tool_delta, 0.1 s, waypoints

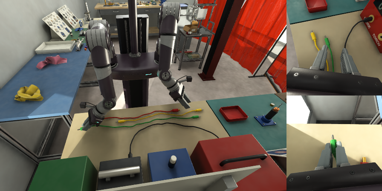R -320 625 422, -68 70 -21, -33 -4 94, 15. L 249 549 523, 64 73 -24, -34 0 -94, 36. Base. Camera 1538, 0 68 73, 100 0 0

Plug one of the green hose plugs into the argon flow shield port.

R509486491510503485485 L500501501 B500500500
